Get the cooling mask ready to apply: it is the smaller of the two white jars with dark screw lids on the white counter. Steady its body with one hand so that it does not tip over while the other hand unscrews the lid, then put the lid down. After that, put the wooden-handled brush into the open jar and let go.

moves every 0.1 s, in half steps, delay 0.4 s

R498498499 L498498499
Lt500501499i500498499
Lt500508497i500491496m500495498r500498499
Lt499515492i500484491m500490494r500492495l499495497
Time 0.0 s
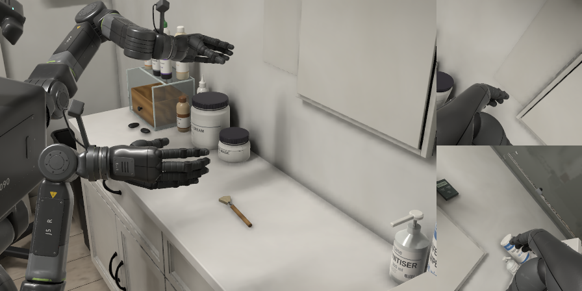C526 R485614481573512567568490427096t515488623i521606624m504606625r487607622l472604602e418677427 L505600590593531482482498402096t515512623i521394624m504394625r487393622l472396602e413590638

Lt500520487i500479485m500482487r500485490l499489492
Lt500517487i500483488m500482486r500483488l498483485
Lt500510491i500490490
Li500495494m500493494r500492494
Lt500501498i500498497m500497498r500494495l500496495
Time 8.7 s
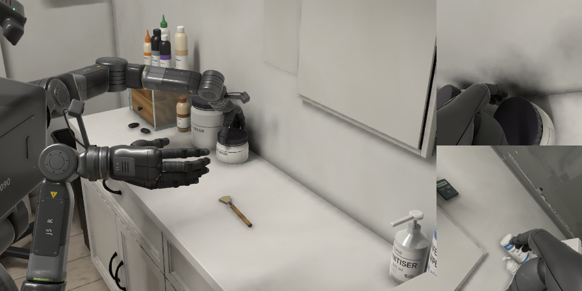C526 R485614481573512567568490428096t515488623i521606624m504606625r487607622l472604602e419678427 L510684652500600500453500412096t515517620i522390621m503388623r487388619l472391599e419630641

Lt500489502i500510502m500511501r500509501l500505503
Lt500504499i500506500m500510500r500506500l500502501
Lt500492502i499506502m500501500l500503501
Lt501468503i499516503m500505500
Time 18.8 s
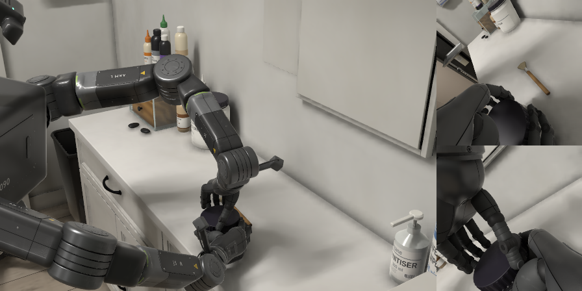C526 R501693532469524592594495533094t513490622i521599625m505599626r488599623l472604602e444643438 L506684531501600501539501408077t476495616i530407626m512398625r489397620l472408608e474609566

L491512492496474502500
L491512492496468500500
L491512492496464500500
Ri499473503 L489512491494462501500
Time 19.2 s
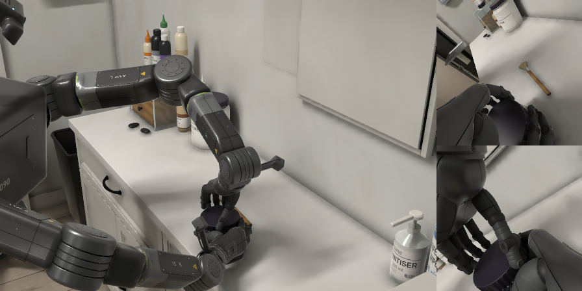C526 R501693532469524592594495533095t514490623i522600625m505599626r488599623l472604602e444643437 L506684531500600502541501409076t475494615i530407626m513398625r490397620l472408608e475609565

L490512489494462501500t537456506r497511503
Rt503551497i498470502m499478497r500496500 L490512489494466501500
R508504510
L486520484498482503500t536464504r497509502
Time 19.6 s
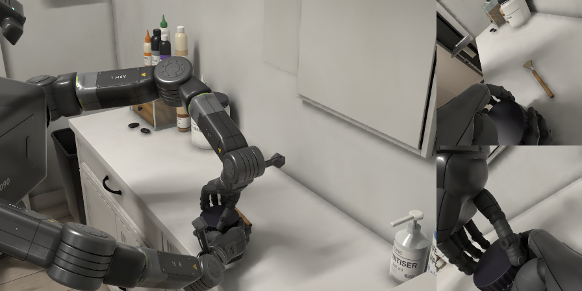C526 R501693532468524592594495534095t513490623i522600625m505599626r488600623l472604602e444643437 L506684532501600502551501414073t472492614i531409626m514399625r491395620l472408608e475610565

hold
hold
R508504510 L486520484499488502500t520480506i495512500m495511500r498505501
R509502508 L485520486499494502500t502498501i499501500m499501500r500501500
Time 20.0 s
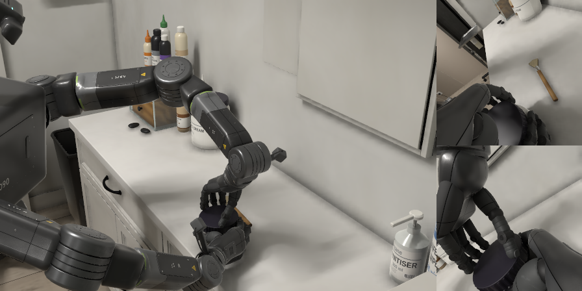C526 R501693532469524592594494533093t513490622i522598626m506598626r488599623l472604602e444643437 L506683532501600500558500419062t474484615i530413627m514401625r491395621l472408608e475610566

R510502506 L487516487499502502500t500501500i500499500m500499500r500499500l500499500
R510500504 L486512489501512503500t500502500i499498500m499499500r499499500l500498499
R509498501t502551498i499471503r500495500 L485508493502522501500t500503500i498498500m498499500r499498501l500498499
R510498499 L484504495502530501500t499503500i498498501m498498501r500498500l500496499
L485502498503534499500t518521503i495484498m497492499r499494497l499490495
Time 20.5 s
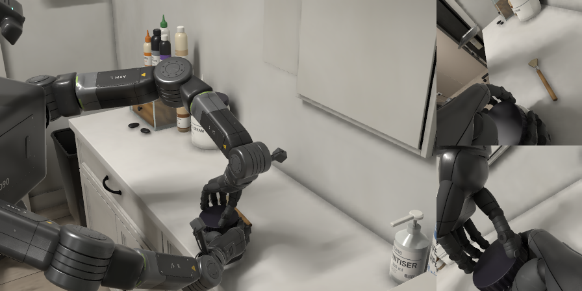C526 R501693532471524592595494532094t515490623i522598625m505599626r488600622l472604602e443644436 L506683532501600500556499417063t473484615i532412626m516400625r492394620l472408608e475610566

R504496500 L488500497504534498500t528531501i490479495m492488497r498494496l499485492
Ri499468503r501493501 L489500498503536495500t536534498i491483494m493493498r497496498l500488493
L492502497503536495500t540531494i494494497m493498499r498500501l500493495
L492498497503536495500t516508499i498500499e496482502
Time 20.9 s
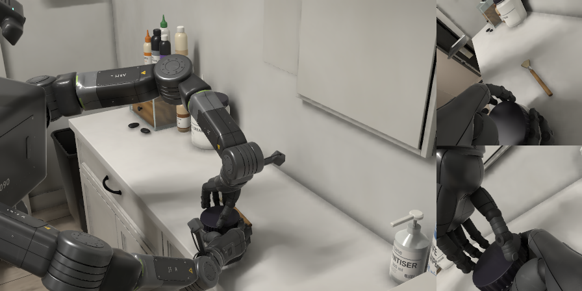C526 R502693532475524594596493527095t517490623i521601625m505599626r487599622l472604602e443645435 L505683531501600499540499408073t475489616i532407627m514396625r491391621l472406607e474608568

L490496496502534494500t505496503i499499499r499502501
Rt500550498 L490496496500534493500t499492503l500499500
L492498497502536494500t498493502
L494496498502536494500t497496501
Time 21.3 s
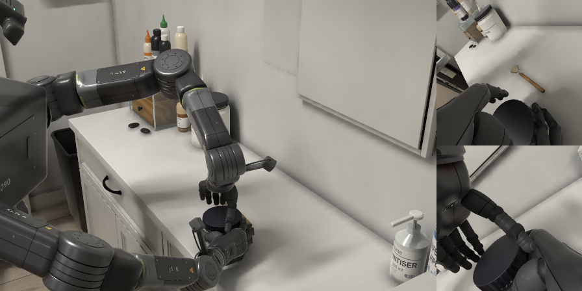C526 R503693532475524594596494527094t516491623i521601625m504599626r487600622l472604602e443645435 L504683531503600500515499401096t518526615i522391623m506388623r488387619l472392599e474604569

L492496497500534496500t494497501
L490498496500532496500t492498501
L489500498500530496500t491499501
L494500498502522497500t493500500
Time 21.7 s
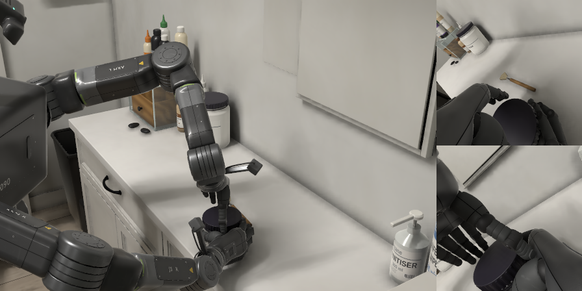C526 R502693532475524594596493527094t515491623i521601625m504600626r487600622l472604602e443645435 L503682530508600498489499401096t521518619i521393624m504388623r487388619l472390599e473601572

L496500500501514498500
Lt501501500
Rt499549498 Lt503501500
hold
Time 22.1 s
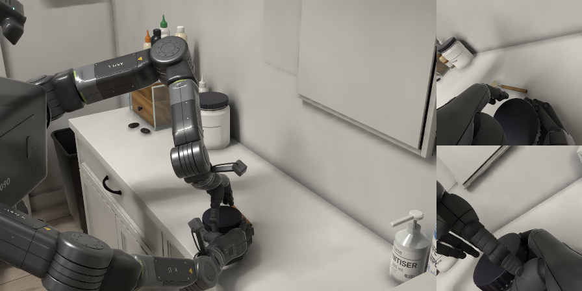C526 R503693532476524594596493527094t516491623i521601625m504600626r487600622l472604602e443645435 L502682530511599496467500405096t514516621i521393624m504388623r487388619l472391599e472599575

hold
hold
hold
R498496496
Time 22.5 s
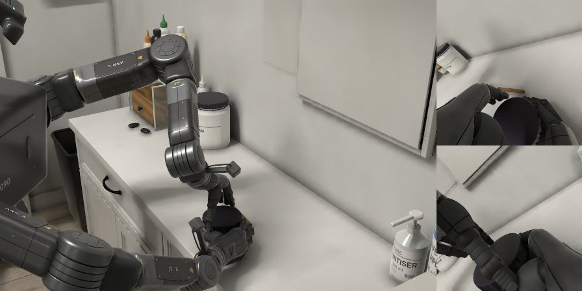C526 R503693532475524594596494527094t515491623i521601625m504600626r487600622l472604602e443645435 L502682530511599496464500407096t514517621i521393624m504388623r487388619l472391599e472599576

hold
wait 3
L498504503t501498501i500500499m500501500r500503502l500503502
L497508505t501491503i500506502m500503501r500505502l500505503
L498510503t500495502i500501500m500505502
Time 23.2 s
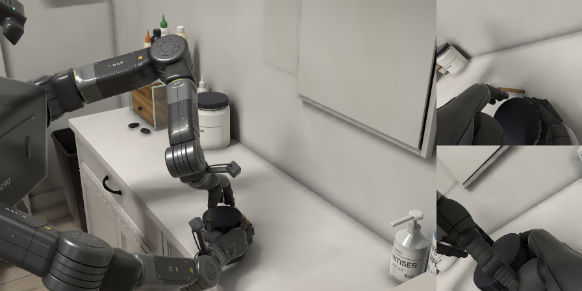C526 R503692532475524594596494527094t514491623i521601625m504600626r487600622l472604602e443645434 L502682530511599496464500407096t515517621i521393624m504388623r487388619l472391599e472599575

L499510502t501490503i500504501m500502500r500507501l500505503
L499510502
L498508499t503489503i500504501m500501500r500505500l500503502
Lt504490503r500502500
Lt504491503i500504501
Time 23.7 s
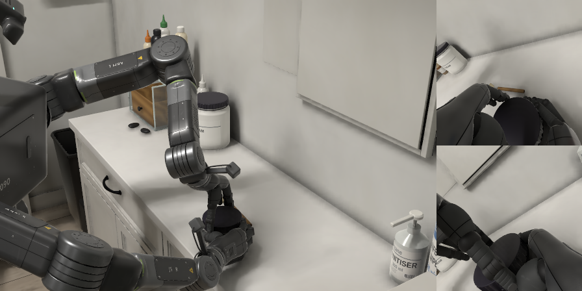C526 R503692532475524594596494527094t515491623i521601625m504600626r487600622l472604602e443645435 L502683530511599495463500407096t513516621i521398625m505392624r488393621l472396602e472600576

Lt504487504i499509501m500506502r500505500l500505502
Lt503486504i499510501m500507502
L497506498t504485504i499510501
Lt504483504i500511501
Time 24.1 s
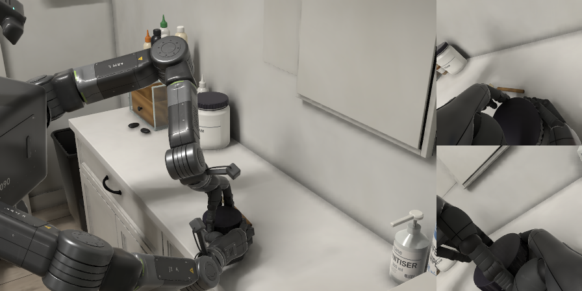C526 R503693531475524594596494527094t515491623i521601625m504600626r487600622l472604602e443645435 L502684531512599496463500407096t511509623i521400626m505393624r488399621l472399604e472600576

Lt504482504i500511501m500501500
Lt504480504i499512501m500501500
L497506498t503485504i499506501l501501501
L497504498t501496501i500503501l500500501
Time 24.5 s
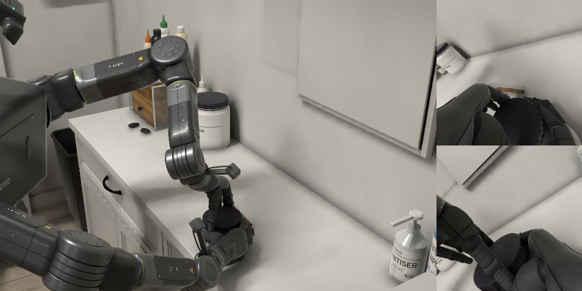C526 R503693531475524594596494527095t515491623i520601625m504600626r487600622l472604602e443645435 L502683531512599496463500407094t511509623i521401626m505400626r488404621l472404606e472600576

L497500498t500501500i500499500m500499500r500499500l500499500
L497498498500496500500t500502500i500499500m500498500r500498500
L498498499500490500500t501502499i500498499m500497500r500497500l500497499
R497498501t499548498i500467503m502477498 L497498498500480500500t501503499i500498499m500496500r500497500l500497498
L496500495501472498500t502504499i500496499m500496500r500496500l500496498
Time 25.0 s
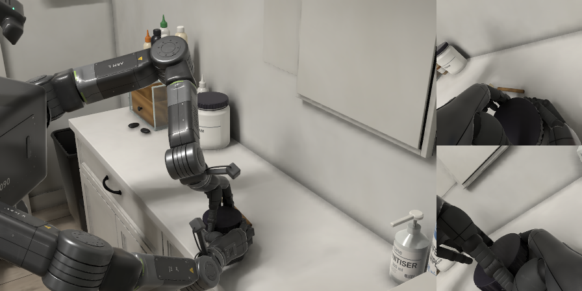C526 R503692531475524594596494527095t515491623i520601625m504600626r487600622l472604602e443645435 L502683531512599495463500407094t511510623i522400626m505401626r488404621l472404607e472600576

R497498501 L497504493501468498500t504504499i500495498
Ri498468503r500492501 L500506493500470500500t508504500i499494498
L500506496500482500500t511505500i500498499
Lt515505500i500499500
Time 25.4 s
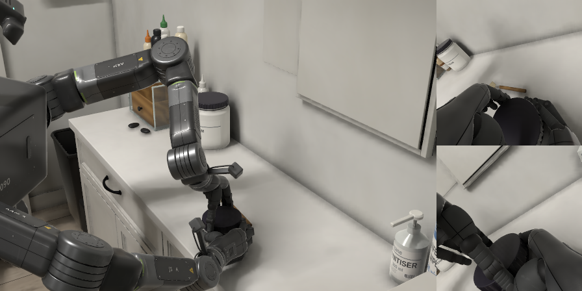C526 R502692531475524594596494527095t515490623i522601625m505600626r487600622l472604602e443645435 L502683531512599496473500404096t507512622i522399626m505397626r488401621l472403606e472601574

L502504497t518505501i500502501
Lt520503501
Lt521502501
L504500498502494497500t523501501
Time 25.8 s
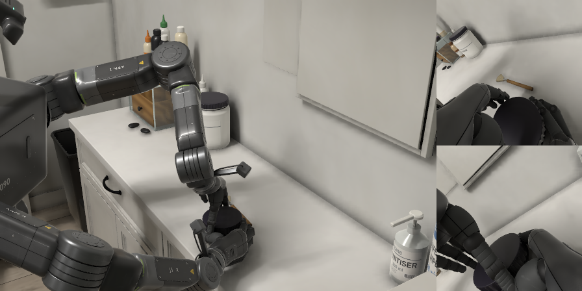C526 R503692531474523594596494528095t515491623i522601625m505600626r487600622l472604602e443645435 L501684530511599498487499401096t501513621i522396625m505395626r488398621l472399604e473602573

Lt524501502
Lt524500502i500499500
L505500496501494498500t525499502
Lt520492505i499500500m499501500r500503500l500502501
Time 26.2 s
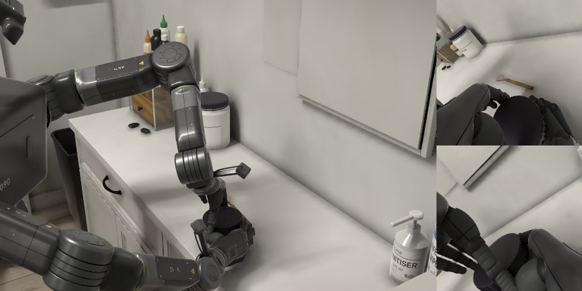C526 R503692531474523594596494528095t515491623i521601625m505600626r487600622l472604602e443644435 L501684530511599498486499401096t503516620i522398625m505395626r488398621l472399604e473603572

Lt512486504i499507500m499507499r500509500l500507503
Rt501548498m500477498 Lt510485504i500512500m500511499r500512500l500510504
Lt511486504i500501500m500511500r500505500l500505502
Lt513486503i500496500m500510500r500505500l500501501
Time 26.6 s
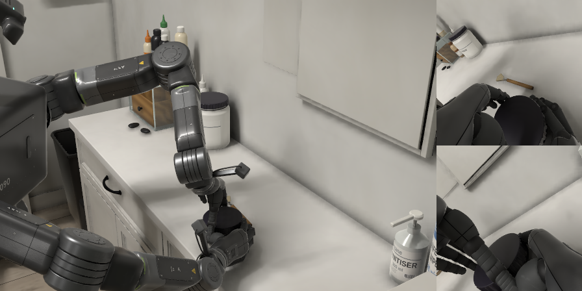C526 R503692531473523594596494529095t515491623i521601625m505600626r487600622l472604602e443644436 L501684530511599498486499401096t506517620i522397625m505395626r488398621l472399604e473602573

Lt513489503i500499501m500501500r500501500l500496499
Lt513484504i500512501m500504500
Lt509468502i500524501m501511499r500499500
Lt510447496i499531500m501518499
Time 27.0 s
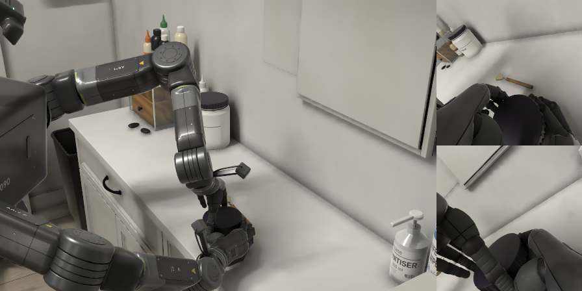C526 R503692531473523594596494529095t515491623i521601625m505600626r487600622l472604602e443644435 L501684530511599497486499401092t502508622i521400625m504404625r488408621l473411609e473603573

Lt511442493i499531500m501518499
Lt512443492i499532499m501519499r500501500l499500500
Li499533499m501520498
hold
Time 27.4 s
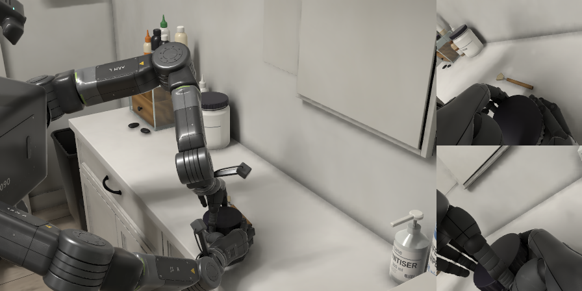C526 R503692531474523594596494528095t515491623i521601625m505600626r487600622l472604602e443645435 L501684530511599498488499401084t504503623i521403625m504405625r488410621l473409608e473603572

Ll500499500
hold
Lt510458497i498526500m500515499
Lt503486501i499509501m500505500l500501500
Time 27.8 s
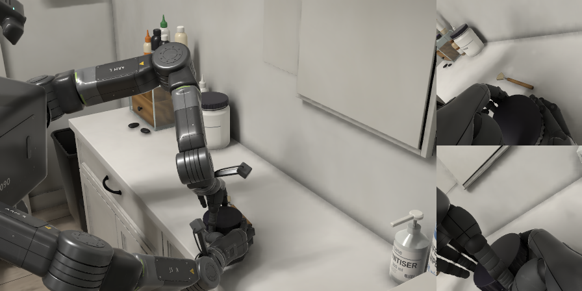C526 R503692531475523594596494527095t516491623i521602625m505600626r487600622l472604602e443645435 L501684530511599498489499401082t502500623i522402625m504404625r488410621l472410609e473603572

Rt499546498r501491501 Lt500501500i500499500m500499500r500499500l500501500
Lt501501500r500498500l500499500
Lt501501501i501498500m501498500r500497500l500499500
L501500498t502502501i501498500m501498500r500497500l500498500
Lt504505500i500498500m501495500r500494500l500494498
Lt512507500i499498500m500495500r500490500l500491496
Lt516508500r500491500l499490495
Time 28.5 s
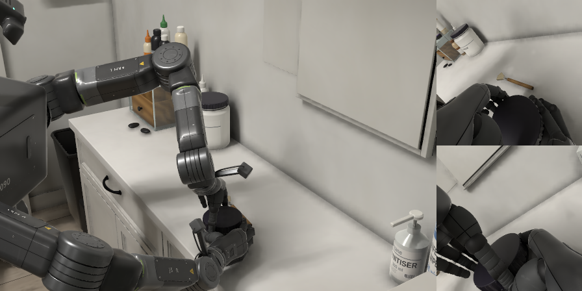C526 R503692531475523594596493527095t516491623i521602625m505600626r487600622l472604602e443645435 L501684530512599498489499401087t500503622i522400625m504402625r488409621l472409609e473603572

Rt497546498 Lt519509500m500499500
Lt521509500r500498500
Lt523508499l500496498
Lt524507499
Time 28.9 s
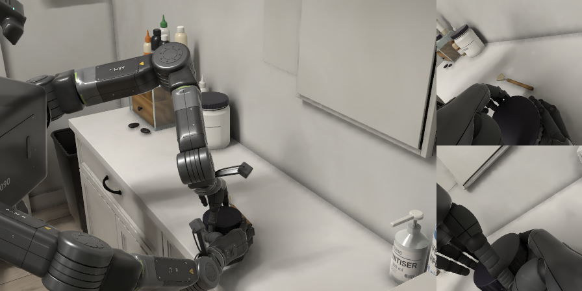C526 R503692531475523594596494527095t516491623i521602625m505600626r487600622l472604602e443645435 L502684530512599498489500401093t501504623i522397625m504397625r488400622l473403606e473603572

Lt524507498
Lt522506498
Lt520504499
Lt519502499
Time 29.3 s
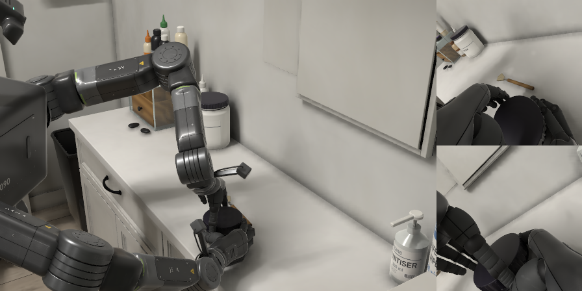C526 R503692531474523594596494528095t516491623i521602625m504600626r487600622l472604602e443645435 L501684530511599498487500401095t508507623i522397625m504396625r487397622l472400605e473603572

Lt517500500
Lt516500500
Lt515500500
Lt512501500
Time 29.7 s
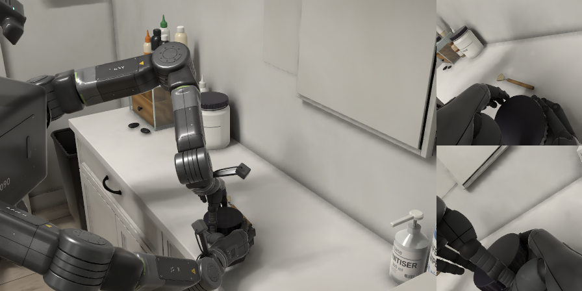C526 R503692531474523594596494528095t516491623i521602625m504600626r487600622l472604602e443644435 L501684530511599498486500401095t510507624i522397625m504396625r487397622l472398604e473602572

Rt496546498r502490501 Lt512501500
Lt512501500
Lt511501500
Lt510501500
hold
Ri499466502 L503494499t510503500i499498500m500498500r500497500l500498499
L503486499
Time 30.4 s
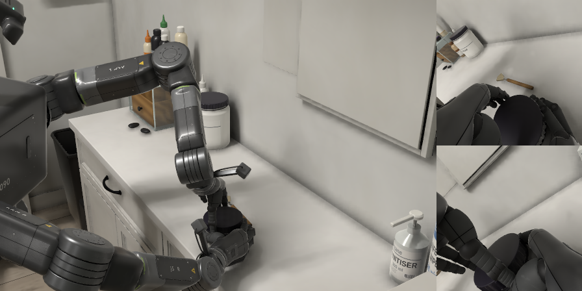C526 R503692531474523594596494528095t515491623i521602625m504600626r487600622l472604602e443644435 L501684530511599498487500401093t507505623i522397625m504396625r487397622l472398604e473603572

L504484498501492498500
Rt498546498i498470502 L505484496499488497500
L504486498499482497500t510504500
L504490498499478497500t509504500e501500487
L504498498499480497500e502504485
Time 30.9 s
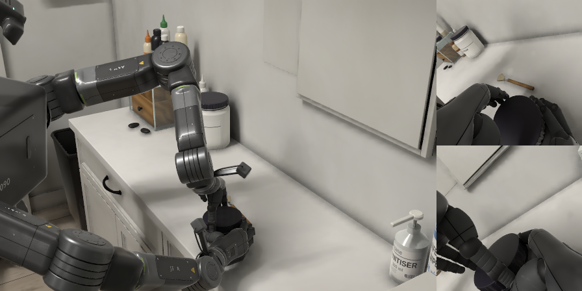C526 R503692531474524594596494528094t514491623i522599625m504600626r487600622l472604602e443644435 L501683530511599499488500401095t506504623i521395624m504395625r487394622l472396603e473602572

L503502499498484499500
L503506499498490499500t514503501
L503508499t515502501
L503508499t516502501
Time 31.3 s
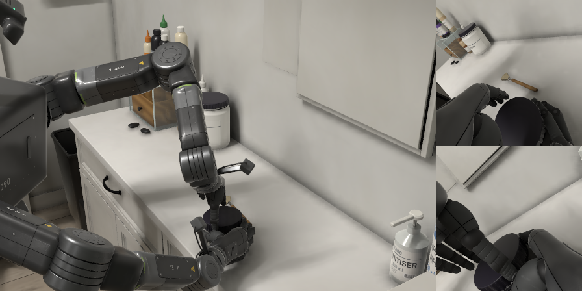C526 R503692531474524594596494528094t514491623i521599625m504600626r487600622l472604602e443644435 L501682530512599501499501400096t505505622i521395624m504395625r487394622l472396602e473602570

L503508499
L504508500t516502501
Lt516502501
Rt498545498r501489502 Lt517502501
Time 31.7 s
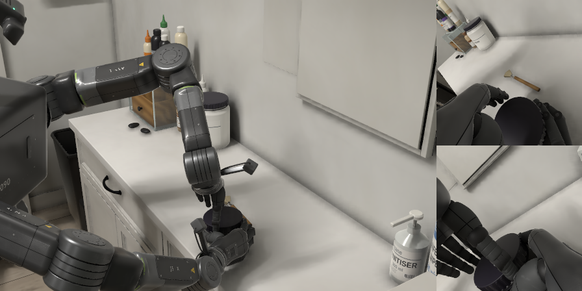C526 R503692531474523594596494528094t515491623i521600625m504600626r487600622l472604602e443644435 L501683530512599500503500400096t504506622i521395624m504395625r487394622l472396602e473603570

hold
Rt497533501i499477503m501482499r501492501 L503504499504498498500t517506501i500496498m500495498r500496498l500496497
Rt499512502i500492502m500494500r500497500 L504500500504506498500t518507500
Rt499500500i500500501m500501500r500501500 L504496500503514499500t518507500
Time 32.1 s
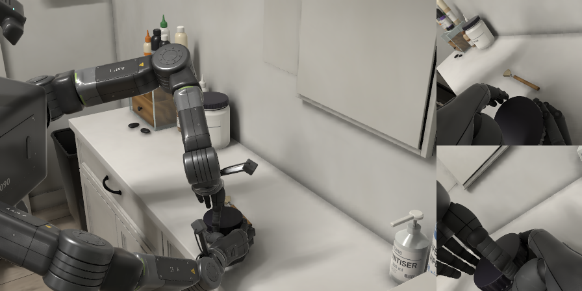C526 R503692531474523594596494528094t516492623i521600625m504600626r487600622l472604602e443645435 L501683530512599499503499400096t505506622i521395624m504395625r487394622l472396602e473603570

Rt499499500i500500501r500501500l500502499 L504492500504524500500t517507499l499498498
Rt498498499i500497501m500501500r500501500l500503498 L504488498504530500500t515507499
Rt499499500i500495502m500501500r500502500l500503498 L502488497503534499500
Rt499497499i500498501m500505499r500505500l500504497 L502490497500534500500t508506498l500498498
R495500504499502497500t498494498i501505497m500511496r500510496l500508494 L499494497501536503500t503506498
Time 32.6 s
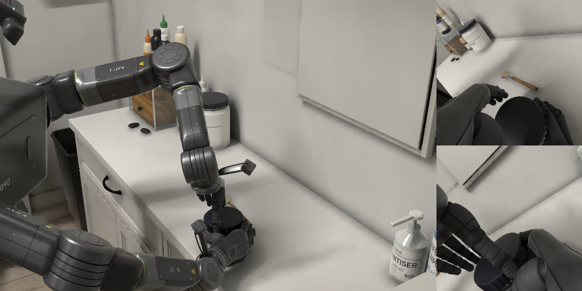C526 R503693531474523594596494528096t517490623i521607623m504603625r487602621l472604602e443645435 L501683530511599499494499400096t510508623i521391622m504390623r487390620l473395602e473602572

R495500504500502496500t498492495i501514492m500513494r500512494l499512491 L498498499501536503500t501506498
R495500504500500493500t498493495i501514491m500508496r500508496 L498500499502530501500t499505498l499498499
R496500502500500493500t498496495i501513490m500502498l500505496 L500502500500524500500t496502499
R496500502502500494500t496500497i501501497l500502498 L498504499500514500500t494501500l499497498
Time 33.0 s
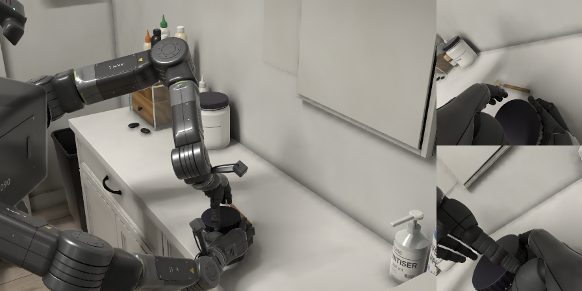C526 R502692531475524594596493528096t517483621i520607624m504606625r487606621l473607601e443645434 L502681530510599497469500405096t523511623i521391622m504390623r487390620l473396602e472599575

Rt500503501i500496502l499500500 L498508499t494500500l499496497
R498500499t501503502i500494504l500499501 L498506499t496500500
Rt503503502i500496503l500498502 L498504499
Rt502503501l500498502 L498502499t499500500l499496497
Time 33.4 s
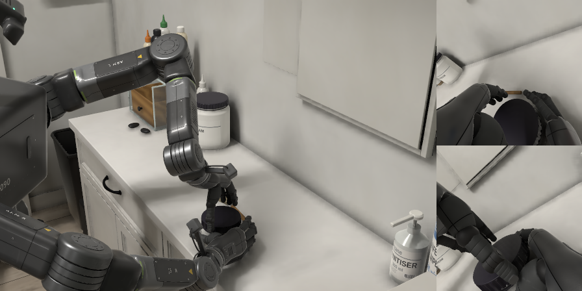C526 R502693532476524594596489528096t514475615i521621615m504615620r487616617l472616593e442647435 L502682530508600496450500413096t521516621i521391622m504390623r487390620l472395602e471599578

Rt500503501i500499501 L497502501
Rt503501500
Rt502499500
Rt500498500
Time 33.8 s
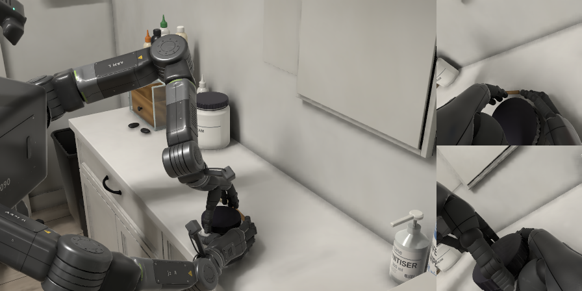C526 R502693532476524594595488527096t515479617i521615618m504615620r487616617l472614595e442647435 L502684530508600496449500414096t516516621i521391622m504390623r487390620l472395602e471600578

hold
hold
L496498500
L494498501t500497502i500503502m500503502r500502501l500503502
Lt500492503i500508503m500508502r500508502l500507504
